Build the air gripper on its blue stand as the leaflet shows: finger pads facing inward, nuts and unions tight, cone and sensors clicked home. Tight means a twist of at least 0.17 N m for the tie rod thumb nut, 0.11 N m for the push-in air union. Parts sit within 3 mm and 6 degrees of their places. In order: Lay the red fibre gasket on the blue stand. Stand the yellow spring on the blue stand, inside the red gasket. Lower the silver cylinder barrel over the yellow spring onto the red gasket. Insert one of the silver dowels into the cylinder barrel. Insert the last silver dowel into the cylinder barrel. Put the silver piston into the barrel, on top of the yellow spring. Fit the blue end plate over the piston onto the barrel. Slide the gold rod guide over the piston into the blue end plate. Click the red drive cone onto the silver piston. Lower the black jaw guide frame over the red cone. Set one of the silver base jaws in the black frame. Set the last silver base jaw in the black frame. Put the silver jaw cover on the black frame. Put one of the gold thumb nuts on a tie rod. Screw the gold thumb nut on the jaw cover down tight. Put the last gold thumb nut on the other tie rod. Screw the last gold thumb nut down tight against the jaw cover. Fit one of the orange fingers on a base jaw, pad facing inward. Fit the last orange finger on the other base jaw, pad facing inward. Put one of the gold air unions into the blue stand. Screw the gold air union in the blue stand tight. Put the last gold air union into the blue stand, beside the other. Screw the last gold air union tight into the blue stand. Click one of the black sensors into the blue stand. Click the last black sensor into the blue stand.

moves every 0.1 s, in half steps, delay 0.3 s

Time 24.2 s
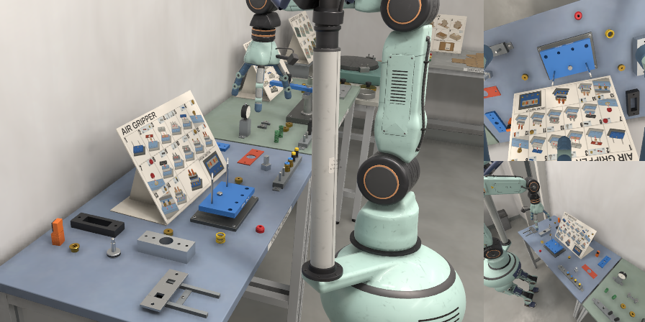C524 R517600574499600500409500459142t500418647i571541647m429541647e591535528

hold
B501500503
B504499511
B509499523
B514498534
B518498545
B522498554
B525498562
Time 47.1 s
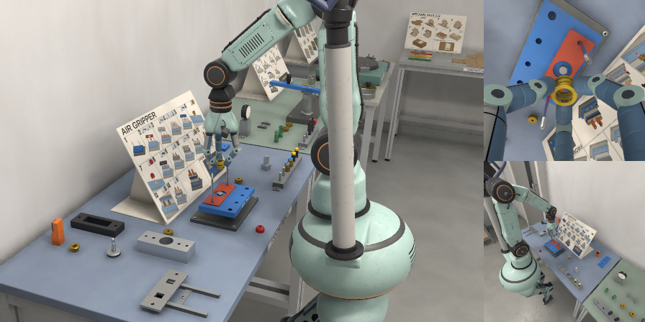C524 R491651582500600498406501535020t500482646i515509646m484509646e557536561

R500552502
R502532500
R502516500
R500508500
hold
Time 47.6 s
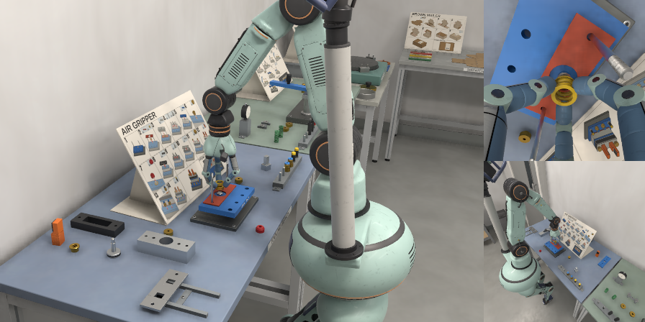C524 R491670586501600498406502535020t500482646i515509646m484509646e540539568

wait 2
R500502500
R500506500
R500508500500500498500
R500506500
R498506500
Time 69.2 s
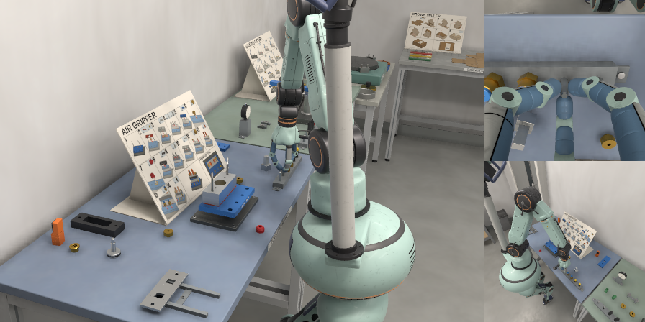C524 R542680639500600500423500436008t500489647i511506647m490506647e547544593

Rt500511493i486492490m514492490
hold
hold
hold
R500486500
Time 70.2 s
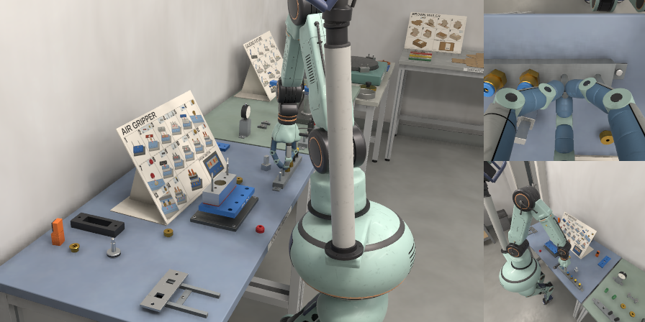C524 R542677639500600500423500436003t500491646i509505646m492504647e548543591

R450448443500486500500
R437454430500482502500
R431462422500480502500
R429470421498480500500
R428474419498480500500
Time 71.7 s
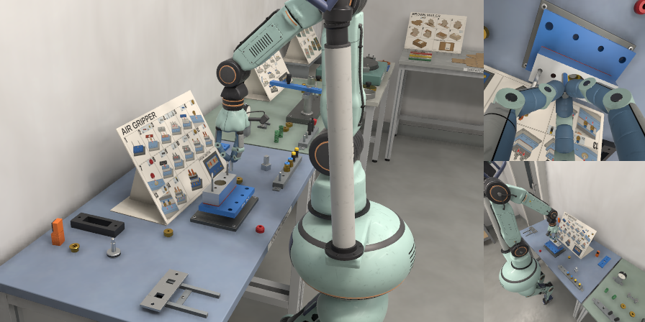C524 R497650588499600502457501410003t500491646i509505646m492504647e560535560

R493522492
R500514498
R500508500
hold
hold
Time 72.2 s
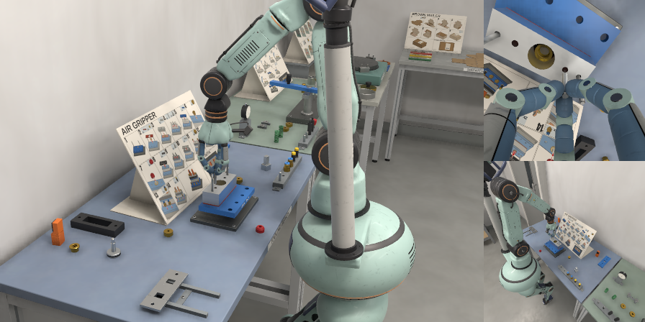C524 R488656578499600501465501406003t500491646i509505646m492504647e552536563

hold
R500502502
R500504502498500498500
R500506502496500498500
R500508502
R500508500
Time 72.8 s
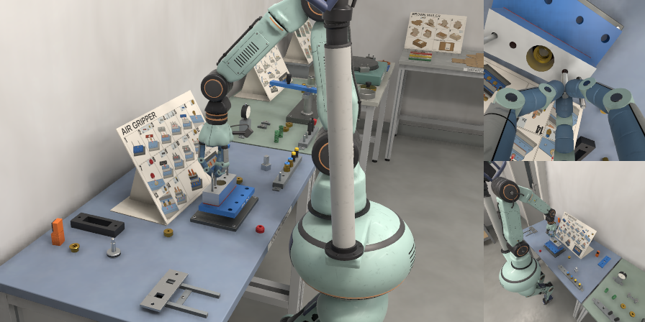C524 R488657578498600500465500406003t500491646i509505646m492504647e551536563

R500508498
R500510500
R500510500t500509495i487494492m514493491
R500510500
R500510500
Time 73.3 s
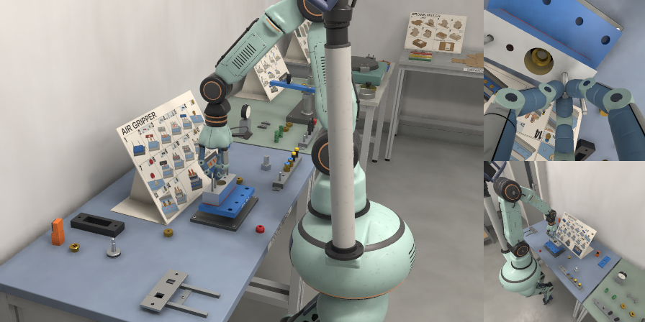C524 R488659578499600499465499406003t500491646i509505646m492504647e549537564

R500510500
R500510500
R500510500
R502510500
R502510500
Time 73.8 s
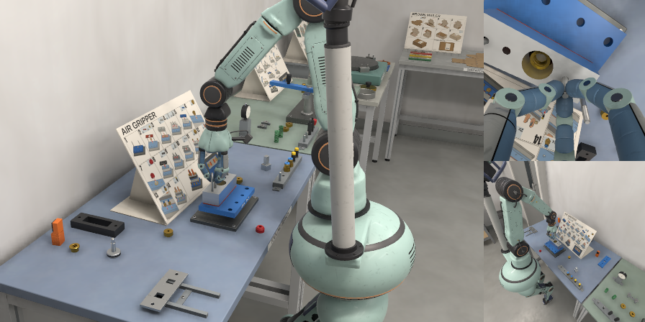C524 R488662578499600499465499406003t500491646i509505646m492505646e547537564

R500510500
R500510500
R500510500
hold
R500502500
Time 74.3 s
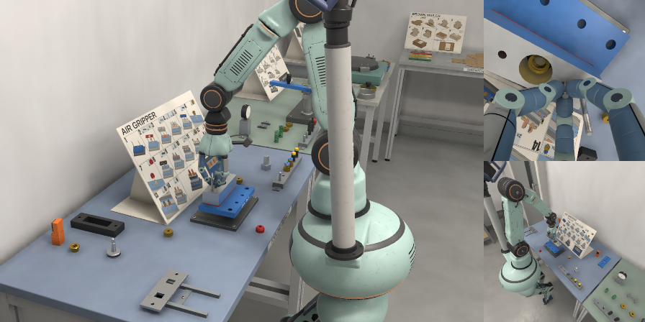C524 R488665578499600499465499406003t500491646i509505646m492505646e545538565

hold
hold
Rt500505498i493497496m507496496
Rt500499500i499500500m501500500
Rt500498500i502501500m498501500
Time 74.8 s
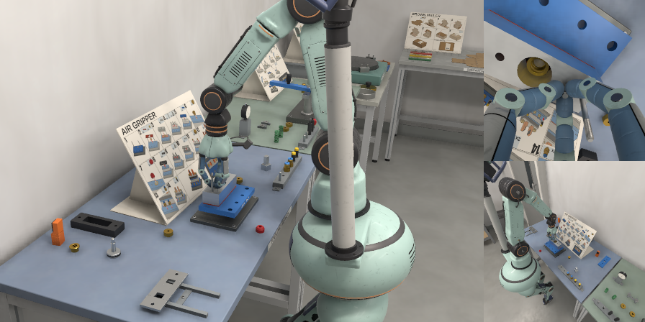C524 R488666578499600499465499406003t500491646i509505646m492505646e544538565

Rt500496500i503502500m497502500
Rt500495499i505503499m495503499
Rt500495500i504502500m495503500
Ri502501500m497502500
hold
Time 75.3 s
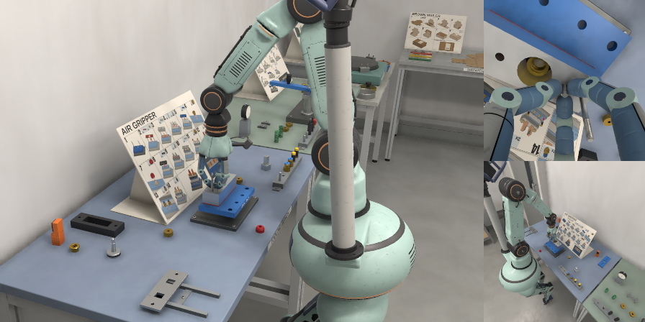C524 R488666578499600499465499406009t500488646i511506646m490506647e544538565

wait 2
R500488500
R500470500
R500448500
R500434500t500498500i501501500m498501500
R500442500
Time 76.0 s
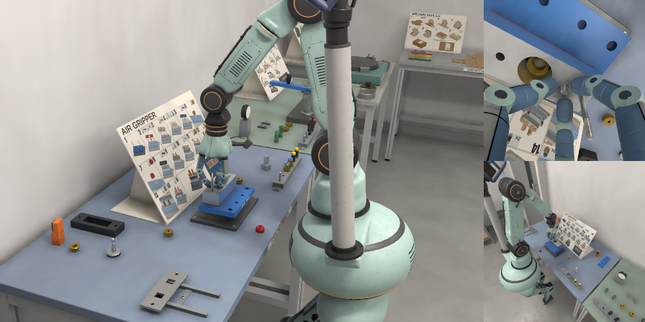C524 R488665578499600499465499406017t500484646i514508646m486508647e545538565

R500458500t500499500
R507466508500504500500
R517470519500512500500
R541484539500524498500
R560500558500534498500
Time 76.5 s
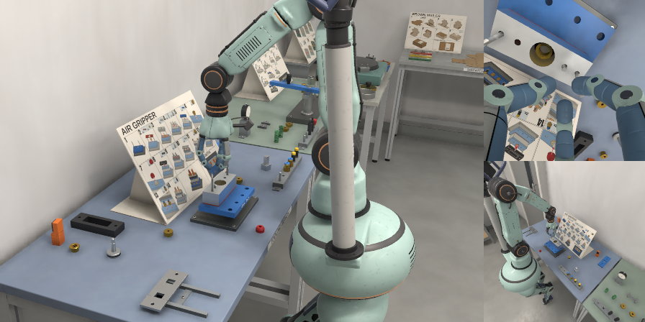C524 R488651578499600499465499406020t500482646i515509646m484509647e555536562

R569516570500540498500
R571526569502542498500
R571532569502542498500
R571536569502542498500
R571538571502542498500
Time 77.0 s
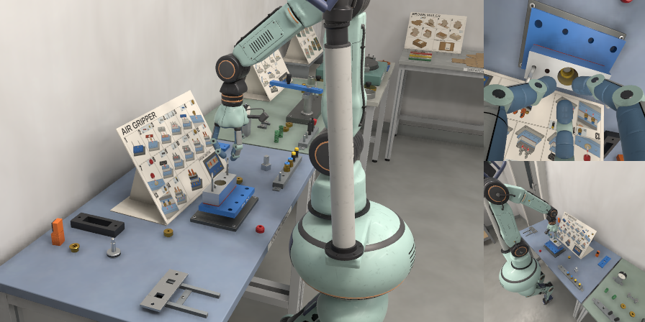C524 R500648590499600498443498418020t500482646i515509646m484509647e562535558

R571536569502542498500
R571536569504540498500
R571540567504540498500
R569542568502540498500
R564544564502540498500
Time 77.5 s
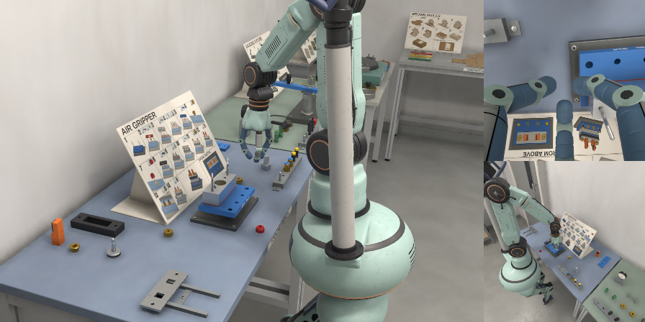C524 R519658609499600498416498446020t500482646i515509646m484509647e557535559

R554546553502532498500
R539544540504522496500
R521532521504512498500
R509520507
R502510500
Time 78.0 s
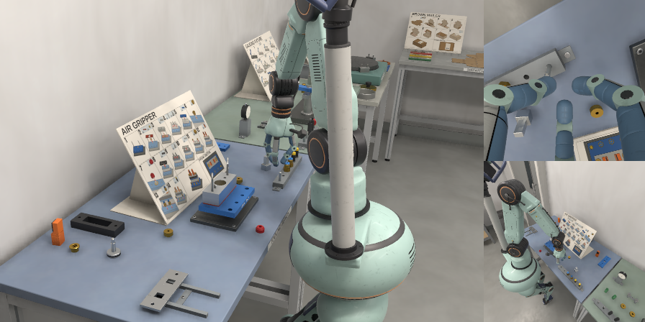C524 R536669626499600499402499478020t500482646i515509646m484509647e550538575

R500504500500500498500
hold
hold
R496512500
R494524502
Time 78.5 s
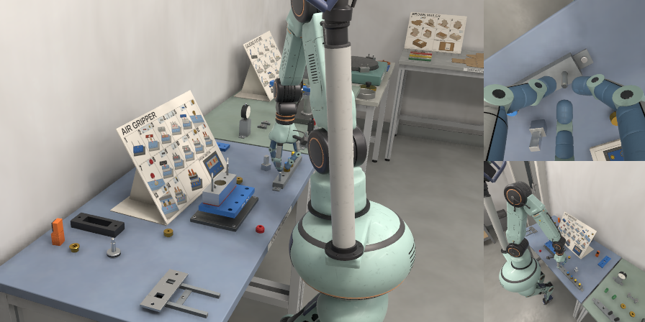C524 R539674628500600500401500483020t500482646i515509646m484509647e549540581

R496528502
R500526500
R500516500
R500504500
hold
